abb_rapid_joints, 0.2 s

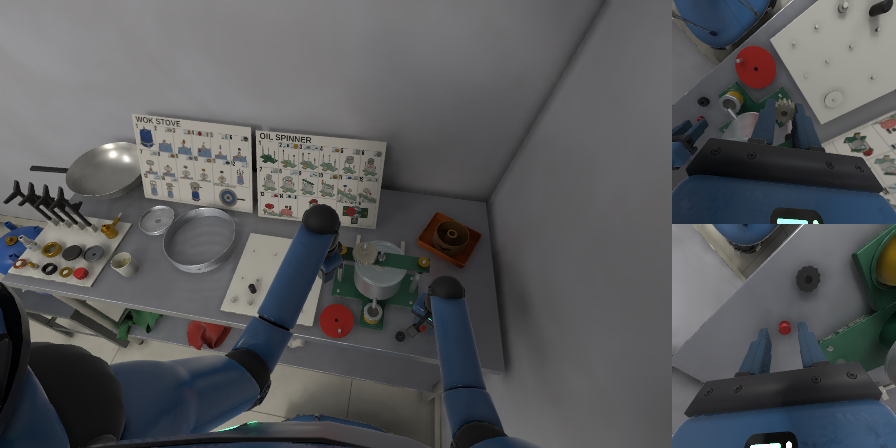R joints -6 4 77 0 -82 33, 452 -179 34, 0 0 -100, 47 89 0, 39. L joints -14 11 95 0 -106 -30, 490 113 180, 0 1 -100, 70 72 0, 25. Torso joints 835. Base. Camera 102 13 951, 58 10 -81, 17 -98 0
T_ROB_R: MoveAbsJ [-5.8,4.4,77.3,-0.1,-81.6,33.5], vmax, fine, tool0;
T_ROB_R: g_MoveTo 38.9;
T_ROB_L: MoveAbsJ [-14.3,11.3,95.0,-0.4,-106.3,-29.9], vmax, fine, tool0;
T_ROB_L: g_MoveTo 25.5;
Set_torso [834.6];
Set_base [0.0,0.0,0.0];

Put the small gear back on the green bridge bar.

T_ROB_R: MoveAbsJ [-5.7,4.4,77.3,-0.1,-81.6,33.4], vmax, fine, tool0;
T_ROB_L: MoveAbsJ [-20.3,15.7,94.7,-0.2,-110.8,-37.8], vmax, fine, tool0;
T_ROB_L: g_MoveTo 0.0;
Set_base [0.1,0.0,0.0];
